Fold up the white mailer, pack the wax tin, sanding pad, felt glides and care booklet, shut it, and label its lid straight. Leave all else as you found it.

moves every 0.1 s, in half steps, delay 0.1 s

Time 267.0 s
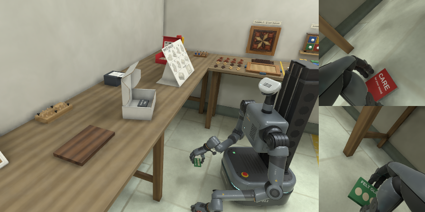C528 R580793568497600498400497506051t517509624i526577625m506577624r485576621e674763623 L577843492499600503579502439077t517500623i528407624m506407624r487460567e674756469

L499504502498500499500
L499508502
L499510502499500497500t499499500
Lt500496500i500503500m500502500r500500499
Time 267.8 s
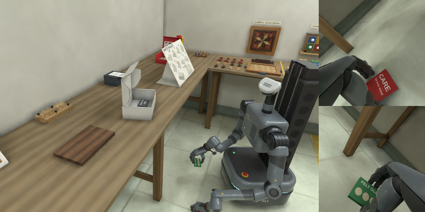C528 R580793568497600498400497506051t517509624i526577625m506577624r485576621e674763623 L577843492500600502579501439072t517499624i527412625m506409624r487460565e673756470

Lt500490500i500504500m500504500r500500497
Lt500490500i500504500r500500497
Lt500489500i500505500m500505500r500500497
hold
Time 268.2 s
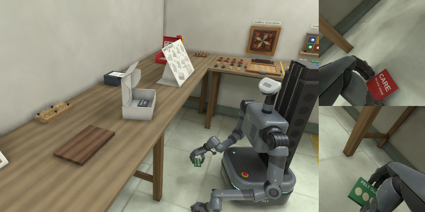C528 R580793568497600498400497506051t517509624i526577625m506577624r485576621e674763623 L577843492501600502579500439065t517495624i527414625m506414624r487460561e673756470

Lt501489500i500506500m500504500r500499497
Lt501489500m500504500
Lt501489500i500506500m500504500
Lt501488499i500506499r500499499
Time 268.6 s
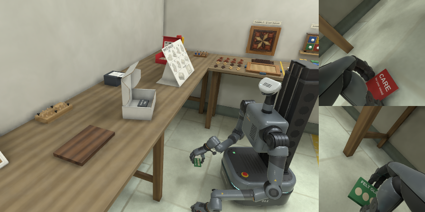C528 R580793568497600498400497506051t517509624i526577625m506577624r485576621e674763623 L576843492501600502579500439060t517493624i527416625m506418624r487459558e673756470

Li500507499m500503499
Lt501487499i500506499m500504499r500499499
Lt501486499i500505500m500506499r500499499
L502504501i500506500m500505500
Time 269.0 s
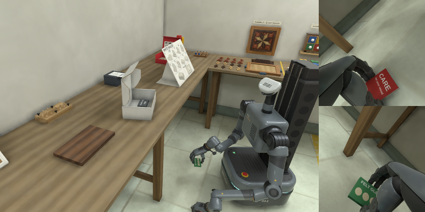C528 R580793568497600498400497506051t517509624i526577625m506577624r485576621e674763623 L577843492501600501579500439055t517491624i527420624m506420624r487458557e673756470

L502500501
L502494501t500487499i500507499m500506499
L502490501
L500492500
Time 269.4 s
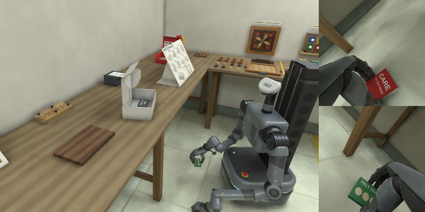C528 R580793568497600498400497506051t517509624i526577625m506577624r485576621e674763623 L577843492501600502579500439053t517490624i527421625m506420624r486457556e673756470

L500496500
hold
hold
L500494500
L500490500t501489499i500505500m500505499
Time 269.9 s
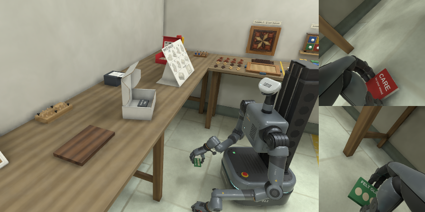C528 R580793568497600498400497506051t517509624i526577625m506577624r485576621e674763623 L577842492501600502579500439053t516490624i527421624m506420624r486457556e674756469

L500484500t501490500
L500482500
L500488500t501491500i500505500
Lm500504500
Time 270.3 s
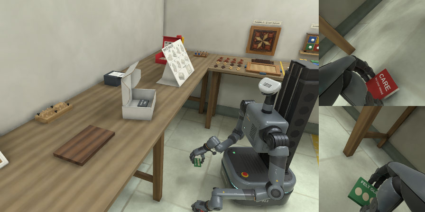C528 R580793568497600498400497506051t517509624i526577625m506577624r485576621e674763623 L577839492501600502579500439053t516490624i527421625m506420624r486457556e675756468

Li500504500
hold
L500496500
R500496500 L500478500
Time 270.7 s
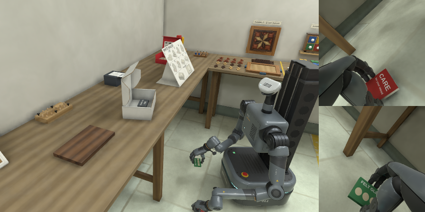C528 R580793568497600498400497506051t517509624i526577625m506577624r485576621e674763623 L577838492501600502579500439054t516490624i527420625m506420625r486457556e675755468

R500492500 L500456500500498500500
R500486500 L498436499500490500500
R500484500 L498422499500484500500
R500482500 L500416500500480500500
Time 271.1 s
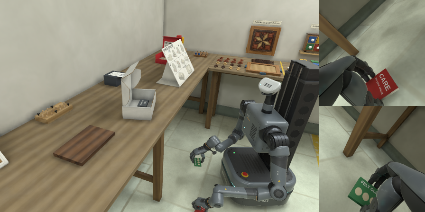C528 R580792568497600498400497506051t517509624i526577625m506577624r485576621e674763623 L577829492501600502581500441054t516490624i527420625m506420625r486457556e679755467

R500480500 L500412500500476500500
R500480500e489498506 L499410502500474500500
R500480500e484498511 L499410502500476500500
R500480500e488498508 L500412500500476500500
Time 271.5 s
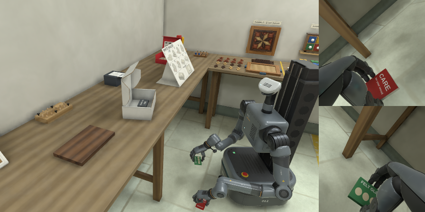C528 R580787567497600498400497506051t517509624i526577625m506577624r485576621e672763623 L577810492500600502590501456054t516490624i527420625m506420625r486457556e686755468

R500480500e491500500 L498410499500476500500
R500480500e489498504 L500412500501476498500
R500480500e485498509 L500418500501476498500
R500482500e488498508 L500430500500480500500
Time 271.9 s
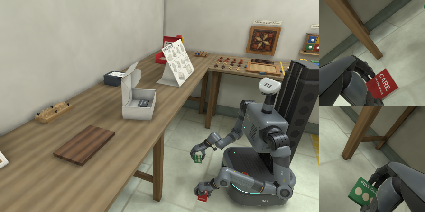C528 R580783568497600498400497506051t517509624i526577625m506577624r485576621e670763624 L577791492500600502597501474054t516490624i527420625m506420625r486457556e687756471

R500488500 L500446500500484500500
R500492500 L500468500500490500500
hold
hold
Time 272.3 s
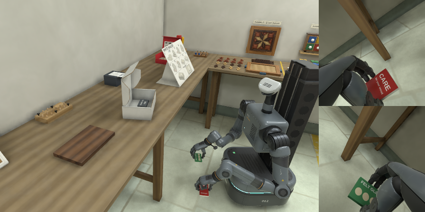C528 R580780568497600498400497506051t517509624i526577625m506577624r485576621e668762625 L577779492500600502599501486054t516490624i527420625m506420625r486457556e685757472

hold
Lt502491500m500505499
hold
R500496500 L500496500
R500490500e500492500 L500490500e498494505
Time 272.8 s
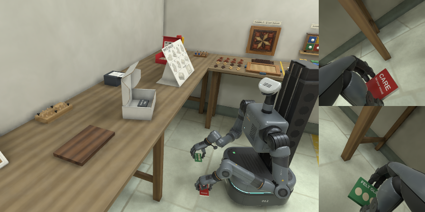C528 R580780568497600498400497506051t517509624i526577625m506577624r485576621e668762625 L577779492500600502599501486054t517490624i527420625m506420625r486457556e685757472

R500484500e500482500 L500484500e499484506
R500478500e500474500 L500478500e499476502
R500472500e500470500 L500472500e500470500
R500466500e500464500 L500466500e500466500
